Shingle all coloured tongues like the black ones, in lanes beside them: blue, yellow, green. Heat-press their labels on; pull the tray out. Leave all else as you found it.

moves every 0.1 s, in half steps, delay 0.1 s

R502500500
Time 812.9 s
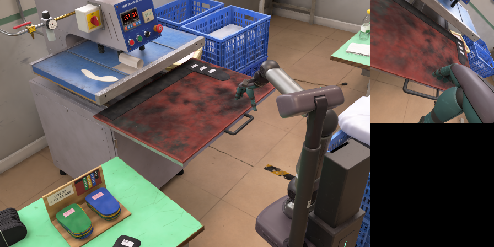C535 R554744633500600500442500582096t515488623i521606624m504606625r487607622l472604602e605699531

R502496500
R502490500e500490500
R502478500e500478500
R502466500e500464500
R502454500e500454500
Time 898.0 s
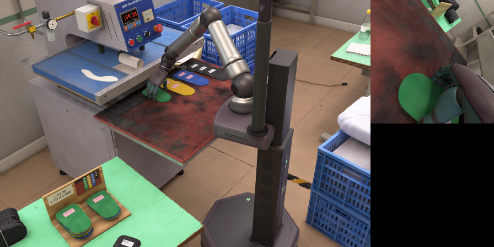C535 R449782718486599508443499418087t515489623i521591625m504591625r487590622l472586609e519671698

hold
R502498500t500503501i500498500m500499500
Rt501500500i500499500m500499500
R502496500t500498499i500502500m500502500r500502500l500502500
Rt500497499i500505500m500505500r500505500
Rt500493497i500514500m500516500r500517500l500513496
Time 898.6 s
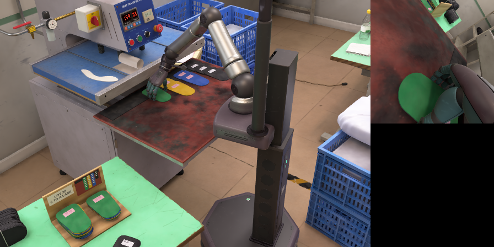C535 R449782718486599508443499418089t516487623i521591625m504592625r487590622l472587609e519671698

Rt500489494i500520496m500519497r500521497l500521490
Rt500496497i500514496
Rt499501500i500506497r500507497
Rt500503502i500506497
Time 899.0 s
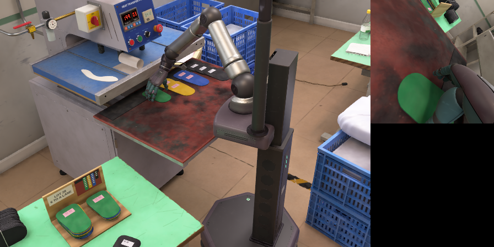C535 R449781718486599508443499418096t516479618i521608623m504610623r487611620l472606601e519671698

Rt500502501l499503498
R502494498t500501500
R504484497
R504466489
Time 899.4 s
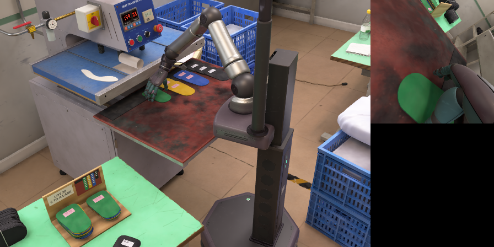C535 R449781718486599508443499418096t515482620i521610623m504612622r487612619l472610599e519671698

R505446475
R499440445l500499500
R488450411500502498500
R479468382
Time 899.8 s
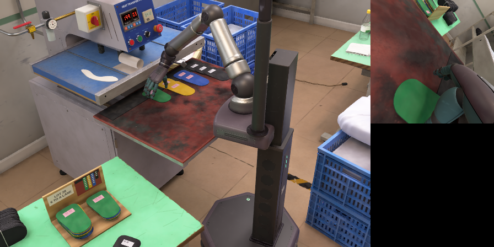C535 R449775715486599508443499418096t515482620i521610623m504612622r487612619l471610599e521666694

R471486367497504496500e486464440
R468494362497504496500
R468498360497504496500
R468500360
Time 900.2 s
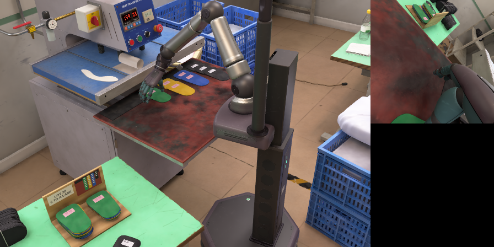C535 R444771695488599507441499419096t515482620i521610623m504612622r487612619l471609598e520659685

R470500359498504498500
R468500360498504498500
R470500359497504496500
R468500360
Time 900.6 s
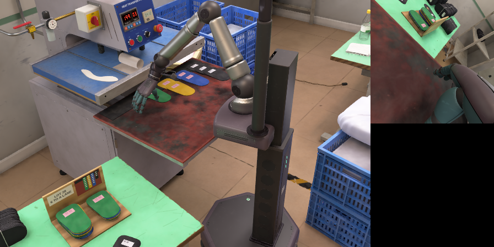C535 R439771673490599507440499420096t515482620i521610623m504612622r487612619l471609598e517656677

R468500360498504498500
R468502360498504498500
R468502360498504498500e460500443
R468500360498504498500
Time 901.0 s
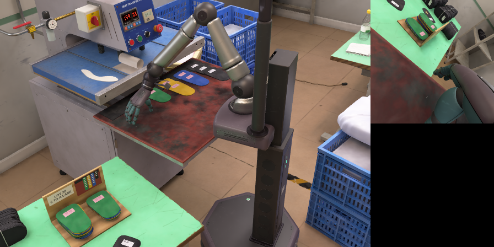C535 R433771650492599506438499421096t515482620i521610622m504612622r487612619l471609598e512656670

R468500360498502498500
R468500362498504498500
R468500362498504498500
R470500359498504498500
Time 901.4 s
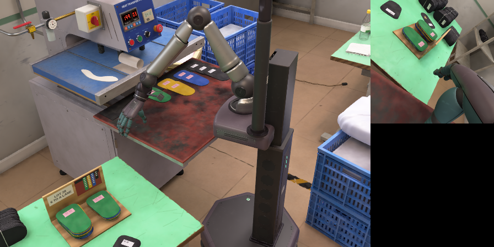C535 R427772627493600505437499423096t515482620i521610622m504612622r487612619l471609598e505656660

R468500360498502498500
R468500360498502498500
R468500362498504498500
R470500361498504498500e476524389
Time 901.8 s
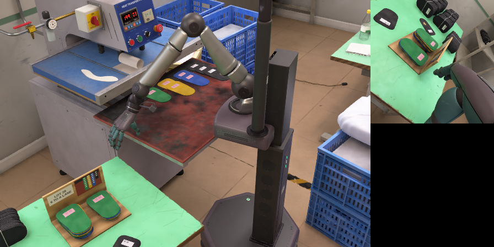C535 R422772605495600504435500424096t515482620i521610622m504612622r487612619l471609598e499658647

R470500361498504498500e479528386
R470498359498504498500
R468498360498504498500
R469512367
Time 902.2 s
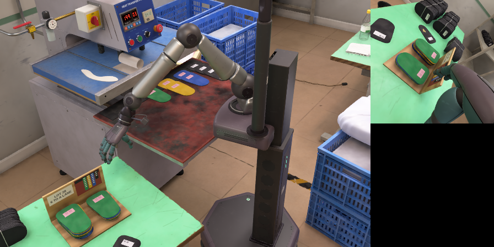C535 R416773582497600503433500425096t515482620i521610622m504612622r487612619l471609598e495662629

R472538379498502498500
R475568407498502498500
R482594440497504496500
R490598471
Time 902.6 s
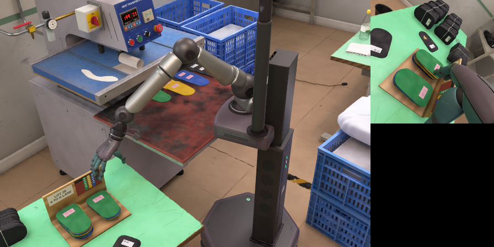C535 R411778562498600502432500426096t515482620i521610622m504612622r487612619l471609598e491671613

R496586491498504498500
R500560500
R502534502498502500500
hold
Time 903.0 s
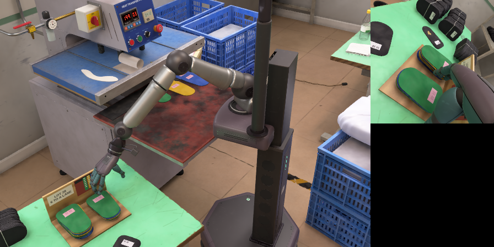C535 R409792558500600501431501428096t515482620i521610622m504612622r487612619l471609598e484681611

hold
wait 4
R503496504
hold
hold
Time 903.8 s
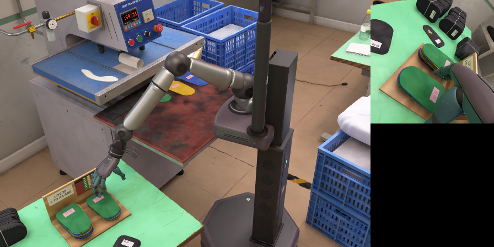C535 R409794559500600500431500428096t515482620i521610622m504612622r487612619l471609598e483682612

hold
hold
R494510491
R484522479498500500500
R467542460
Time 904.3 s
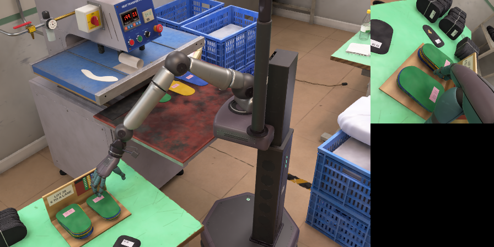C535 R409794559500600500431500428096t515482620i521610622m504612622r487612619l471609598e483683612

R457556447496500503500
R460568451e478592453
R470570463497502505500
R486558480
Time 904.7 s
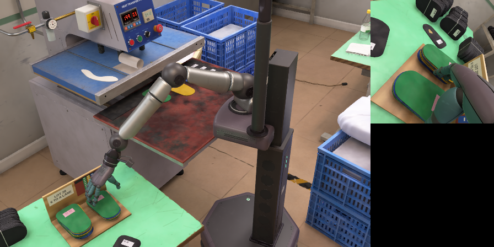C535 R403802551499600499431499428096t515482620i521610622m504612622r487612619l471609598e480694606

R494540491
R500520498498500502500
hold
hold
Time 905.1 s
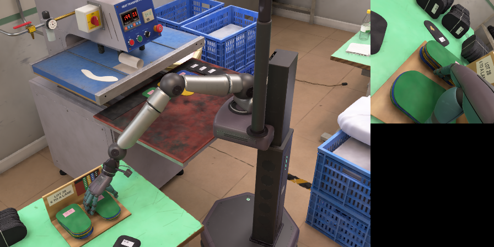C535 R400810549498600498430497429096t515482620i521611622m504612622r487612619l471609598e478702604

hold
Rt500503502i500491503m500493503r500494503l501494505
Rt500511504i500484503m500487503r500488503l501490507
Rt500511504m500488502r500488502
